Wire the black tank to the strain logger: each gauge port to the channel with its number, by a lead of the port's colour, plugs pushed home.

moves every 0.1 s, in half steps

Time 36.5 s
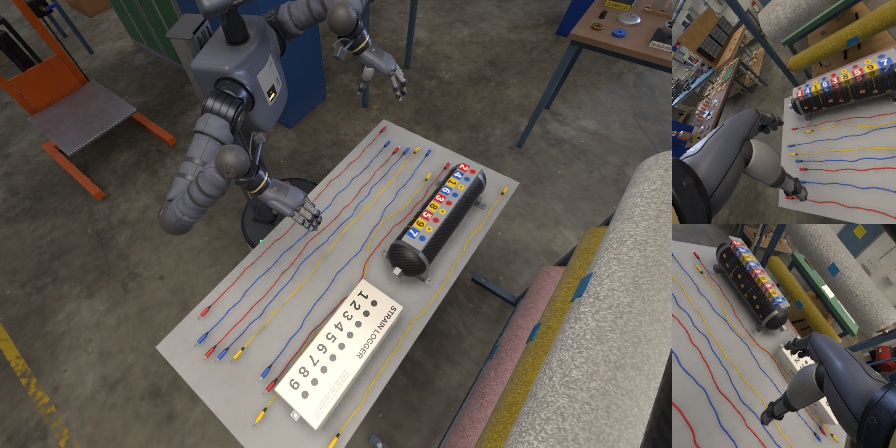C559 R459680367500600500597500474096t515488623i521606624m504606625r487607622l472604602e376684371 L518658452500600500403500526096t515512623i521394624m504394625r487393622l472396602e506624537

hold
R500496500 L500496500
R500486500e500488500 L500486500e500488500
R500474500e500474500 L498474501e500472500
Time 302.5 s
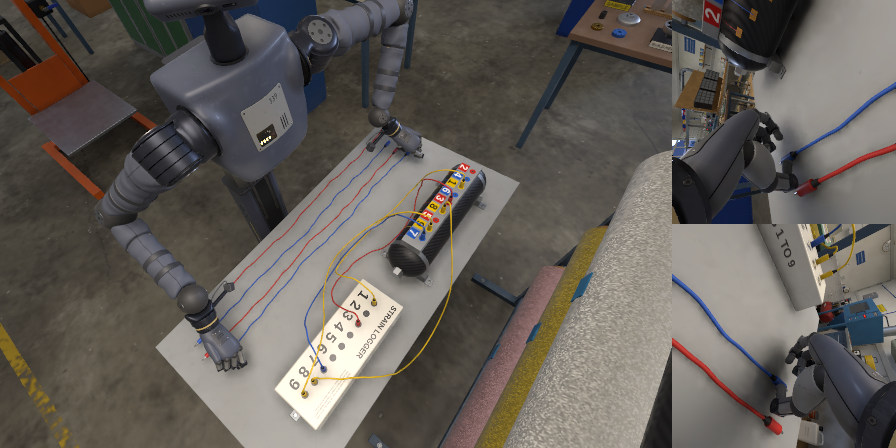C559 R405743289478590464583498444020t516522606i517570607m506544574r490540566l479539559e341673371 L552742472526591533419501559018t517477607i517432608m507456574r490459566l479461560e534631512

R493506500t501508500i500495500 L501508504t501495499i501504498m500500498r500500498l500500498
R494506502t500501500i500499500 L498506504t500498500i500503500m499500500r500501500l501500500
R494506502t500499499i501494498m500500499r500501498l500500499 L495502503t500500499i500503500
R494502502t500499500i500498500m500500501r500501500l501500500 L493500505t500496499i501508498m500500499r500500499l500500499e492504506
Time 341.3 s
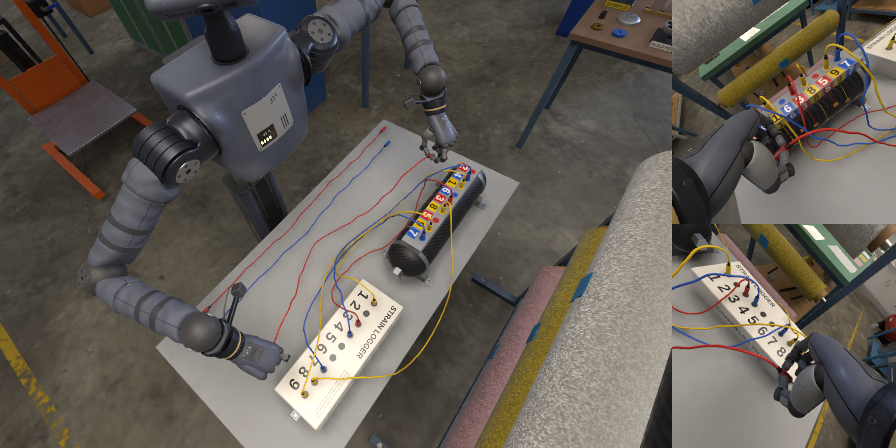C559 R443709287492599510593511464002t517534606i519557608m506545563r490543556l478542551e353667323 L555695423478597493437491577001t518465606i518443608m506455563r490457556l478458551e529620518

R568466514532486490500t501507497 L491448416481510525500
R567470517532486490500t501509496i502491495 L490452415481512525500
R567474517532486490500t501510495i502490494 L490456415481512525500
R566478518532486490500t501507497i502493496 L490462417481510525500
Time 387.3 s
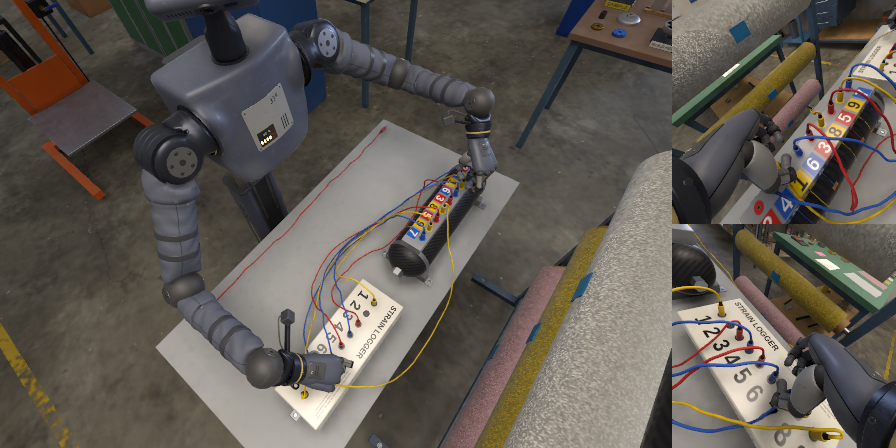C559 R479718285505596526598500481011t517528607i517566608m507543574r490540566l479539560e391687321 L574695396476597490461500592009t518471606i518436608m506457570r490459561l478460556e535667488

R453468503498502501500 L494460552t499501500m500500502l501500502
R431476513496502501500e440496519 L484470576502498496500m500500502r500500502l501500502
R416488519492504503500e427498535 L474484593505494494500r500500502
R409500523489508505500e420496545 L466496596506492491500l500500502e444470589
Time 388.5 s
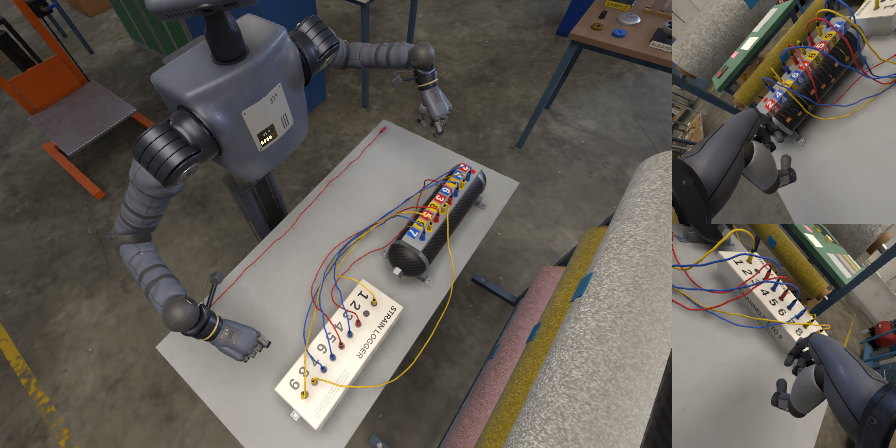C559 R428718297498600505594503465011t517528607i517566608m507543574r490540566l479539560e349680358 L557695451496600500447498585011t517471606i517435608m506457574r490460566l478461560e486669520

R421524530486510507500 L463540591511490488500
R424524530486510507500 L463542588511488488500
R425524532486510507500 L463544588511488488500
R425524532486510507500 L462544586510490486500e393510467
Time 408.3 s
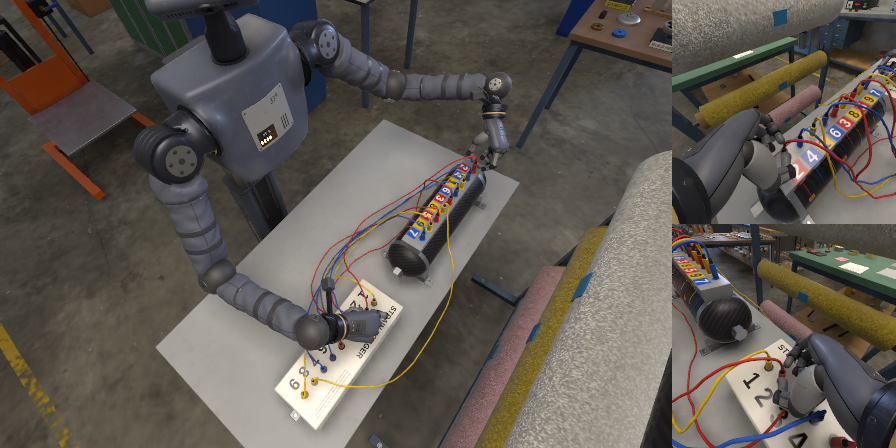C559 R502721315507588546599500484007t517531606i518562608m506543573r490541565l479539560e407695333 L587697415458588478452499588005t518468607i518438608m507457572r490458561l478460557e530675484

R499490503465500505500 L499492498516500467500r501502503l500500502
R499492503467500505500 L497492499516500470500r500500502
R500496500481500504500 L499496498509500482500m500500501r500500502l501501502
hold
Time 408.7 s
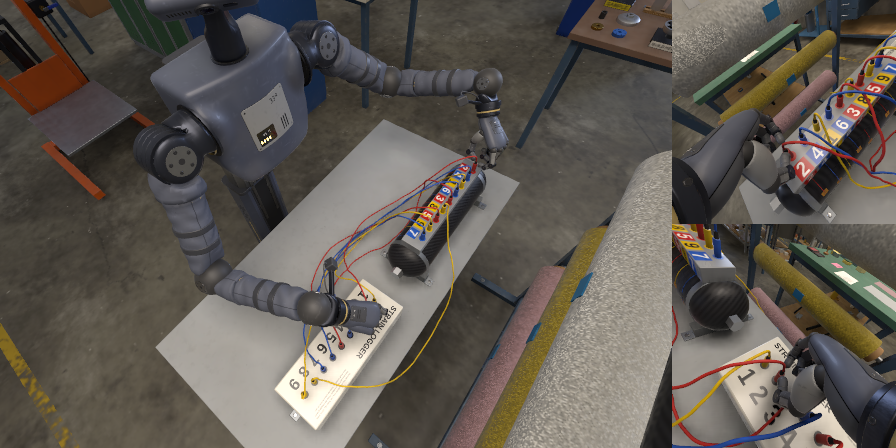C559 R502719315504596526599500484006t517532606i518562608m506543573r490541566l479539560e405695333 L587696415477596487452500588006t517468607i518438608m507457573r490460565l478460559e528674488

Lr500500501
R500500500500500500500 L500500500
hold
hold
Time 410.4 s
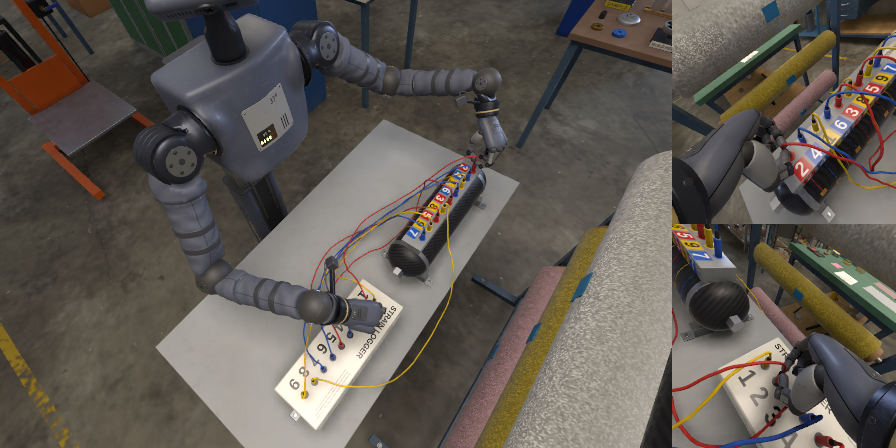C559 R502719316504597525599500484000t517536607i519556608m506543573r490541566l479539560e405695333 L587695415477597487452500588000t517464607i519446609m507457574r490460566l479461560e528674488

R498502497t501501498i501496498l500500499 L502502499t502488493i503513491m500500497r500500497l500500497
R498506497t501508495i502490494m500500498r500500498l500500498 L502506499t502483489i504518487l501500497
R499510498t502514491i503484491m500500497r500500497l501500497 L500510500i504517488m500500497r500500497
R498514501t502516490i503484489m500500497 L498516501m500500497r500500497l501499497
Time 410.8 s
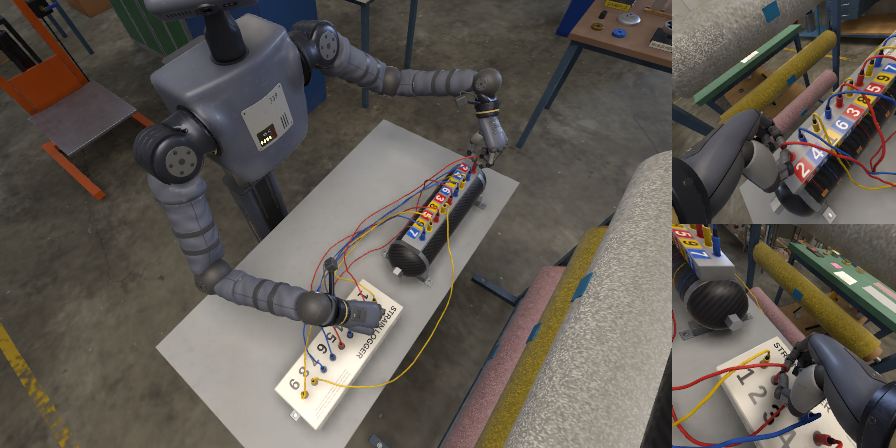C559 R502720315505597525599499483000t518536606i519554608m506543572r490541564l479539558e405695333 L587696415478597487452501588000t518464606i519446609m507457571r490460563l479461557e528675488

R499518503m500500497r500500497l501500497 L497520499m500500497
R502522503m500500497r500500497 L499524498m500500497r500500497
R504526502m500500497l500500497 L501528497m500500497r500500497l500500498
R501528502i503484490m500500497r499500497 L499532498
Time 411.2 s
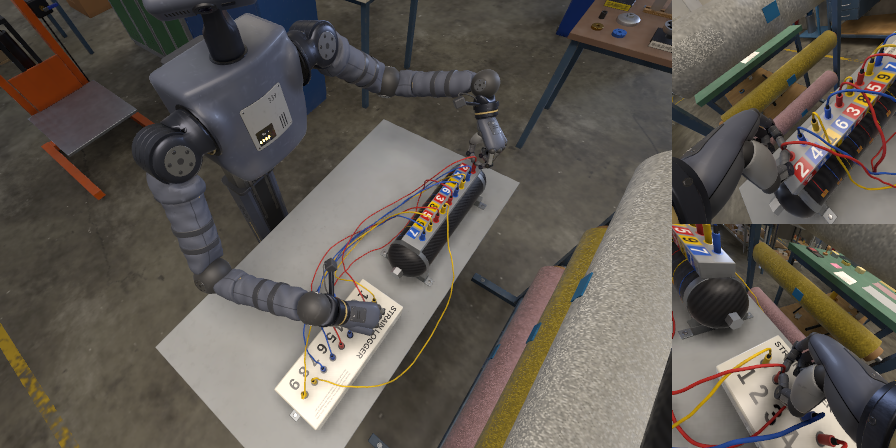C559 R502721315505597525599499483000t518536605i520554607m506543568r491541561l479539555e405695333 L587697415479597486452502588000t518465606i519447607m507457567r490460559l479460554e528675488

R499526503 L497534499m500500497r500499498l500500498
R497528502m500500497r500501497l500501498 L498534501
R497530502 L498532504
R498530501 L499532503t502483491m500499498r499499499l500499499
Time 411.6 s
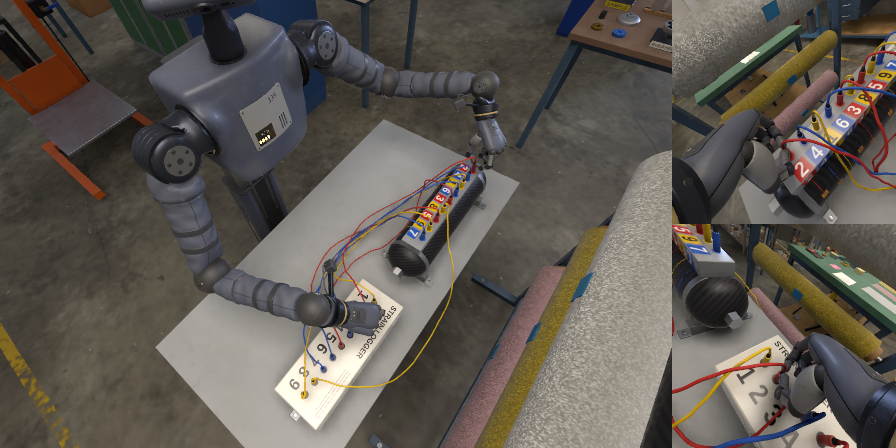C559 R502722315506597525599498483000t517536605i519554607m506543565r490541558l479540553e404695333 L587698415479597486452502587000t518464605i519446607m507457564r491459558l479460552e527675488

R500530500m500501498r499501499l500501499 L501532502
L500532500
Lm500499499r500499499l500499499
Rt502517492m500501499r500501499l500501499
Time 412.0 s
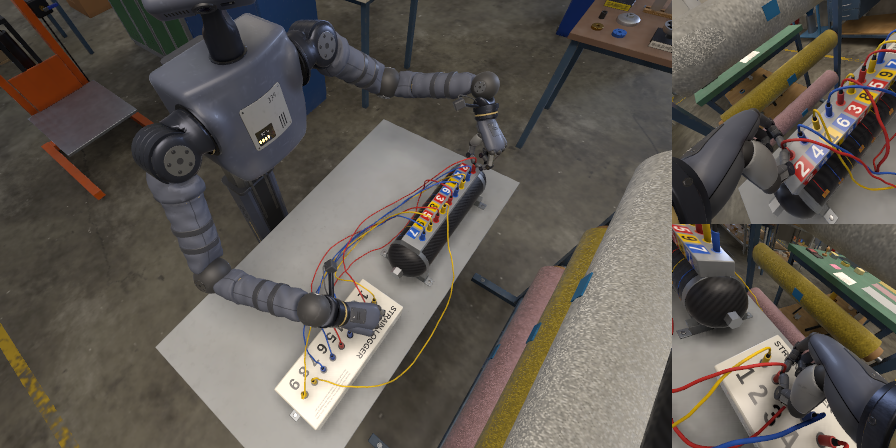C559 R502722315506597525599498483000t518536604i519554606m506544563r490542557l478541552e405695333 L587698415479597486452502588000t519464605i519446607m507455563r490459557l478459551e527675487

hold
hold
L498516501t501483492r500499500
L500506500t500488495i502512494m500501503r500500501l500501501
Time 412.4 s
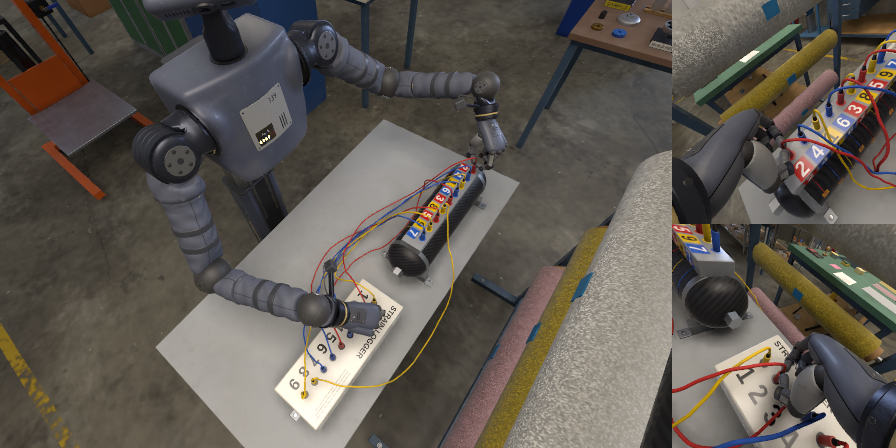C559 R502722315506597525599498483000t518536604i519554606m506545562r490543556l478542551e405695333 L587698415478597487452501588000t518464606i519446608m507455562r490458556l478458551e528675487

L500504500t500497499i501501498m500502507r500501506l501502505
L500502500t499504501i499494500m499500508l501502508
L499496498t499506502i498492500m499500509r500501504
L498490497501500502500t499506501i498493500r500502504
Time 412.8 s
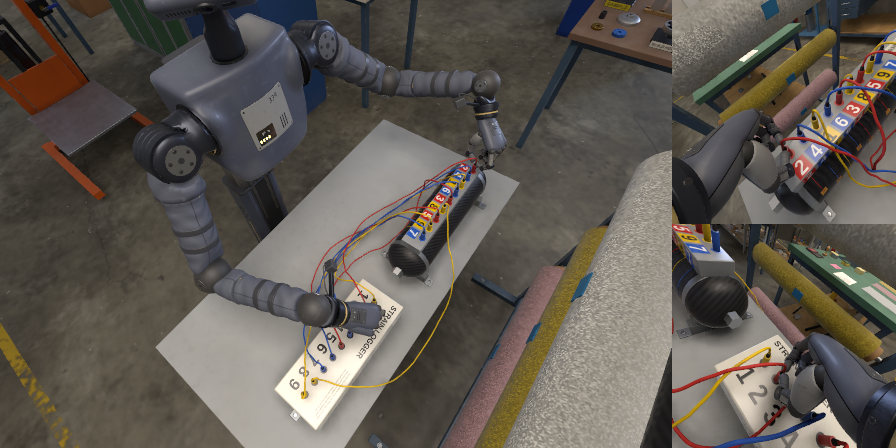C559 R502722315506597525599498483000t518536604i519554606m506545562r490543556l478542551e404695333 L587697416478597487452500588005t518467607i518439608m506456572r490459562l479461558e528675488

Lt500502500i499497500l500500502
Lr500500502
L504502495i500501500r500500502
Lr500499501
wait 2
L505504494
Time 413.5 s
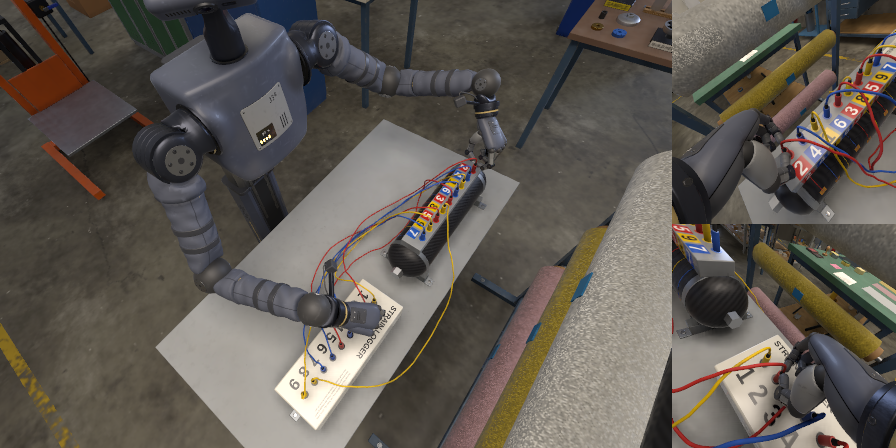C559 R502722315506597525599498483000t518536604i519554606m506545562r490543556l478542551e404695333 L586696416477597487452500588006t518468606i518438608m506456574r490460566l479461560e528675488

L506504491
L506504491
hold
hold
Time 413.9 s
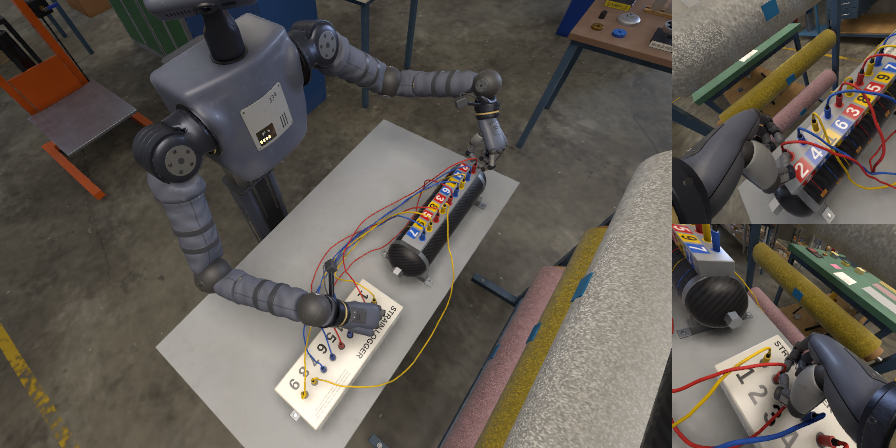C559 R502722315506597525599498483000t518536604i519554606m506545562r490543556l478542551e404695333 L587697415477597487452500588006t518468606i518438608m506456574r490460566l479461560e528675487

Lt500499500i500502500
L502502496t500495500i501505500
hold
Li501505500
Li500505500
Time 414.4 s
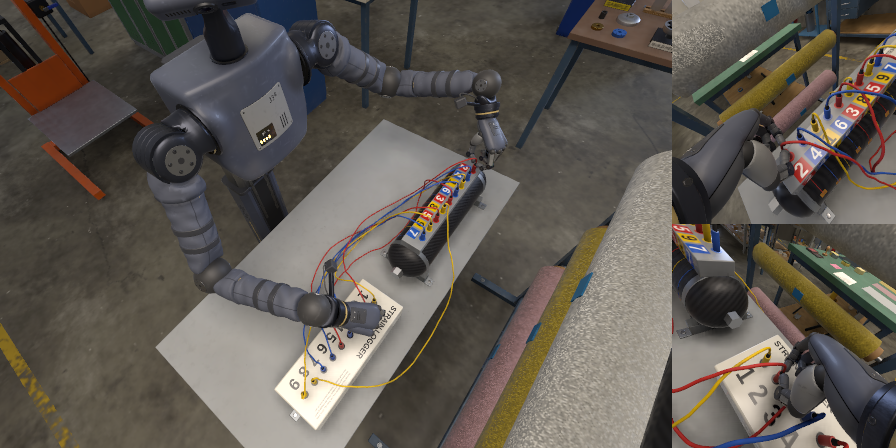C559 R502722315506597525599498483000t518536604i519554606m506545562r490543556l478542551e404695333 L587696415477597487452500588000t518464607i519442608m506456574r490460566l479461560e528675487

Li500505500
Lt500504500i500505500
L505504497t500500499i501503498
L506508498t501494496i502507495m500500497r500500498l500500498
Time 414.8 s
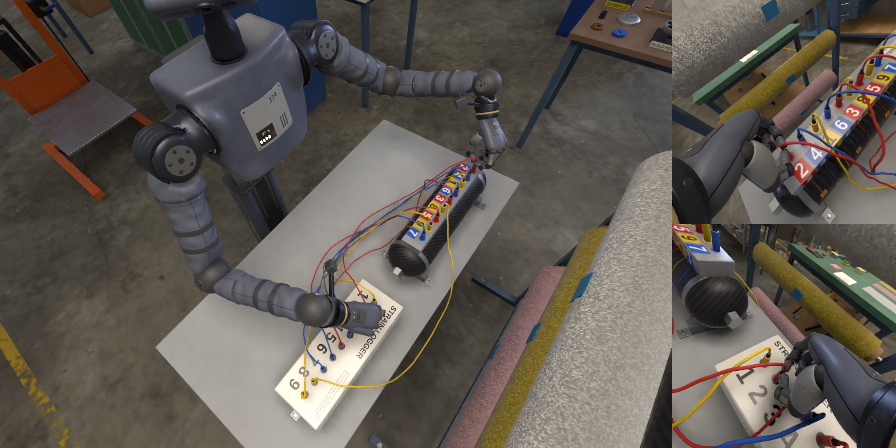C559 R502722315506597525599498483000t518536604i519554606m506545562r490543556l478542551e404695333 L587696415477597487452500588000t518465607i519446609m506456574r490460566l479461560e528675487

L504512499t501489494i502510493r500500497l501500497
L502516499t501488493i502512492m500500497
L501520497t501486493i502514492m500500497r500500497l501499497
L501524494t501485492i501515491m500500497r500500497
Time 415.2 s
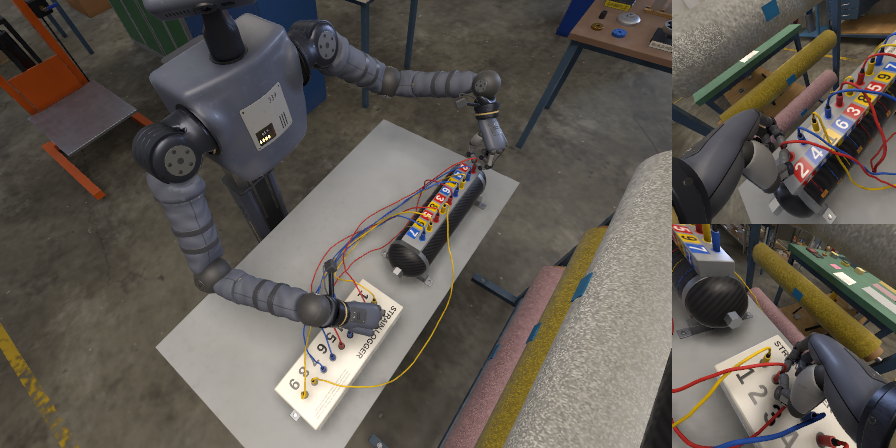C559 R502722315506597525599498483000t518536604i519554606m506545562r490543556l478542551e405695333 L587697415478597487452501588000t518464605i519446607m506456570r490460562l479460556e528675487

L502528496t502484491i503516490m500500497l500500498
L503530498m500500497r500500497l500500498
L502532499m500500497l500500498
L501534502
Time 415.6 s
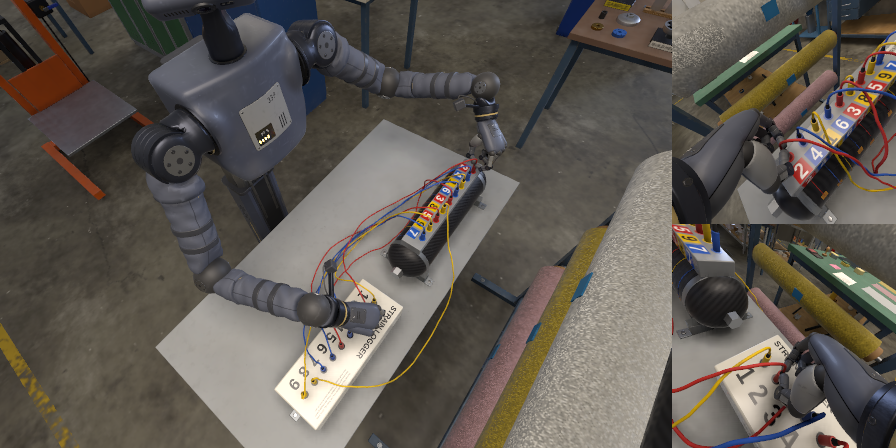C559 R502722315506597525599498483000t518536604i519554607m506545562r490543556l478542551e405695333 L587698414478597486452502588000t518464605i519446608m506456566r491460559l479460554e528675487

L502536503m500500497r499499498l500499498
L504536502
L507536503
Lm500499499r500499499l500499499
L506534501
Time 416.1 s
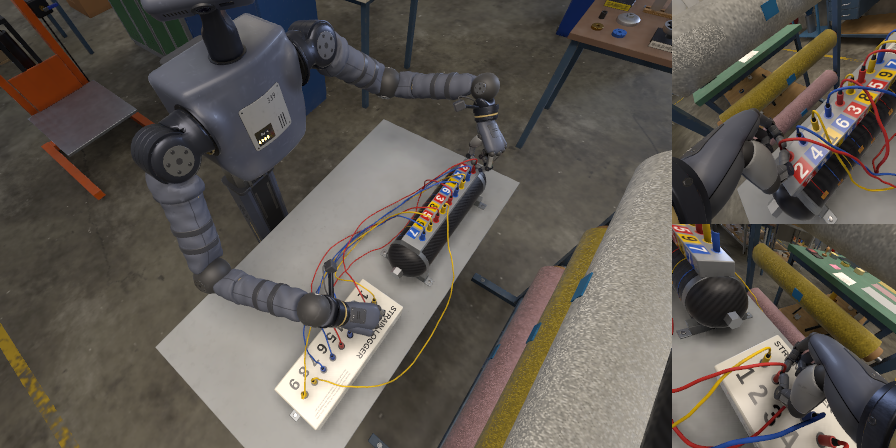C559 R502722315506597525599498483000t518536604i519554607m506545562r490543556l478542551e405695333 L587698415478597486452502588000t518464605i519445607m506456563r490459557l478459552e528675487

hold
Lr500498499
R500526500t501513495i502488494 L506530501t502483492i503516490r500499500
R500516500t501504498i501495498 L504518499t501492499i501507497m500500502r500500501l501501501e495506493
R500506500t500499500i500501500 L505508497t499510508i498488506m500501507r500502506l500501503
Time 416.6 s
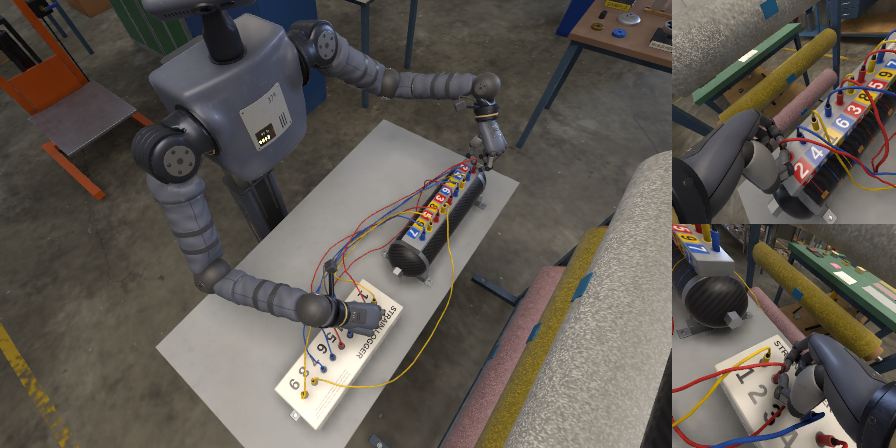C559 R502722314505597525599499483000t518536605i520554607m506545562r490543556l478542551e405695333 L587698414478597487452500588000t518465605i519446608m506455564r490458557l478459552e528676486

R500502500t500497500i500502500 L504506495t498521510i496472509m500500508l501503506
Rt500496500i499504500 L502504496t497525509i496467508m500501508l501502507
R501498497t500495500i499505500 L498508501t498528507i498480503m500500505r500500502l500501505
R499494496t499489501i497516501m500499505r500500503l501498502 L502498503t497513502i499494500r500500502l500500502
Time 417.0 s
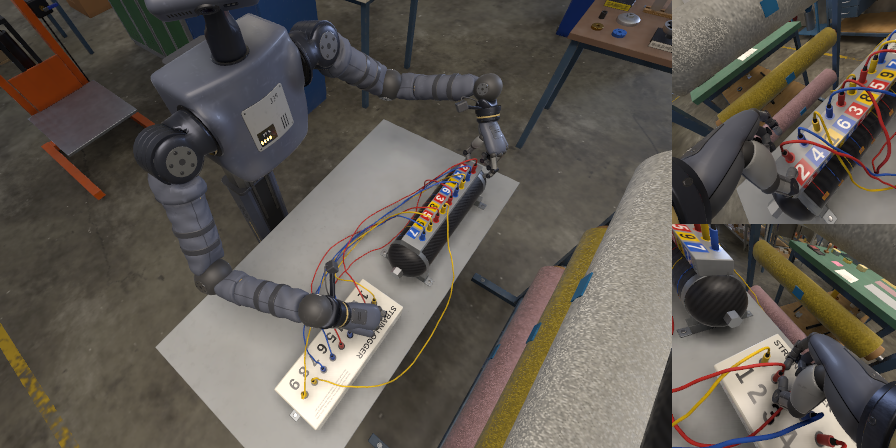C559 R502722314504597525599500484006t518531605i519559606m506545562r490543556l478542551e404695333 L588699414477597488452500588041t516491615i515415616m506456573r490459562l479461559e528676486

R499486491t498483505i497522502m500498507r500499504l501497503 L508488504t499503500r500500502l500500501
R498478489t496483512i497523509m500499508r500498507l500499504 L512478507t499498500m500500501r500500502
R497466485t497488508i498514509m500500506r500499504l500499503e507496488 L509466506r500500502
R493454483m500500505r500501503e506494484 L507454507r500500502
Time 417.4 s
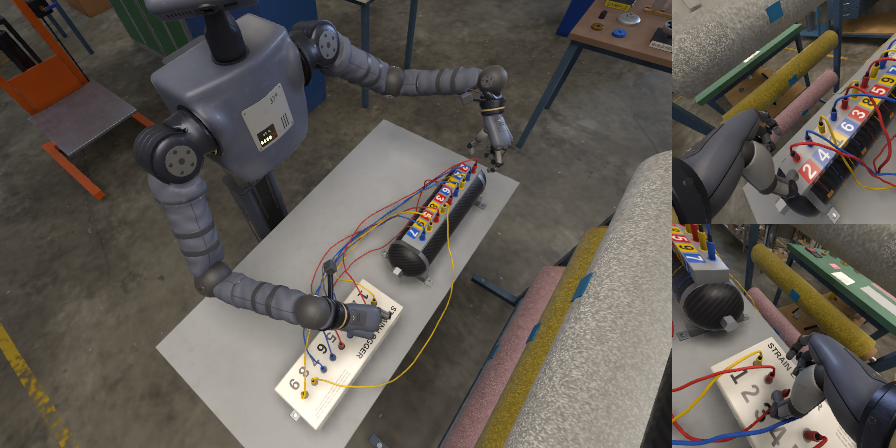C559 R501715311504597525599500484036t514512615i515584616m506543571r490541562l478539555e405694331 L590692415477597488452500588040t515491615i515416616m506456574r490459565l479461559e530674486

R484442480t500496501r500500502l500500502e501488477 L500442507
R471434476t500497501m500500502r500500502 L493434507
R455432473502506499500t501498501l501500502 L480430506499496503500
R441436467506514498500r500500502l501500502 L468434507498490504500
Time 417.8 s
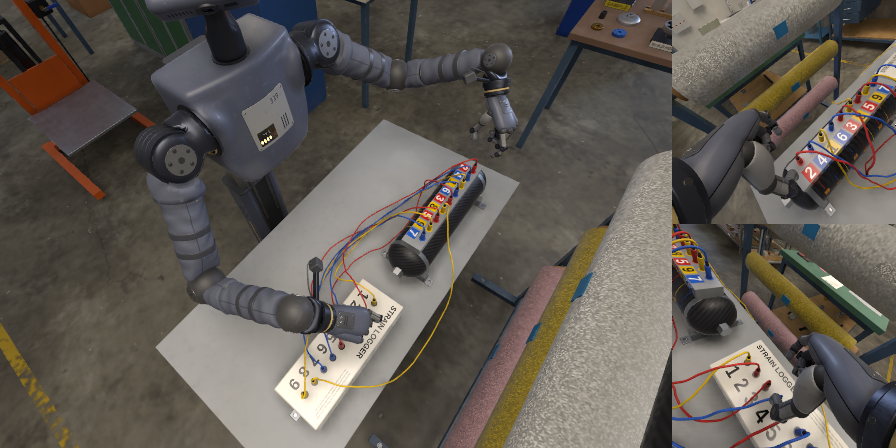C559 R495703307505597525598499482039t515509616i515584617m506543574r490541564l478539557e403691325 L588680417476596487451500587040t515491615i515416616m506456574r490459566l479461559e533669488

R431448463509518499500r500499501 L461444507496488505500
R424458460508520497500r500499501l500500502 L458456507496488508500
R421470455508522497500 L460468508496488508500
R420480453507522500500e448496509 L461478510496488508500
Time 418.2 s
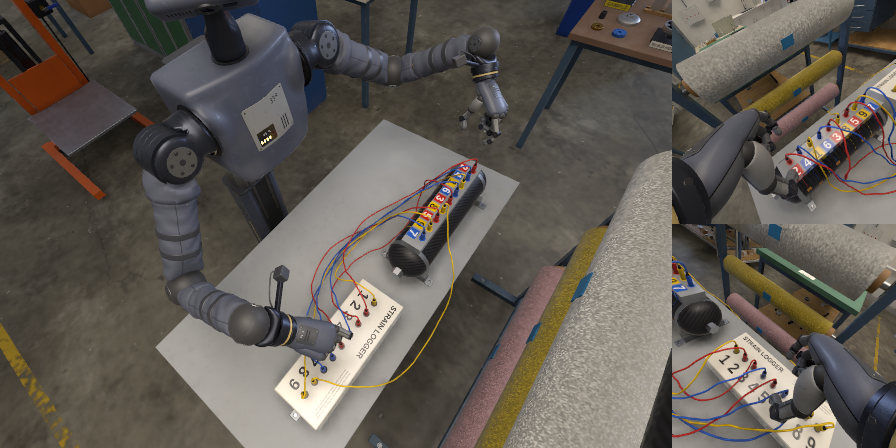C559 R477692296512595530593499464040t515509616i515584617m506543574r490540566l479539560e392689324 L578669418474595481442500581040t515491615i515416616m506456574r490459566l479461559e531668492

R420486450507522500500 L461486510496488505500
R423490451506520498500 L462490509496488505500
R428492455504514499500 L467492508496490505500
R437492461504510499500 L471490508498494504500
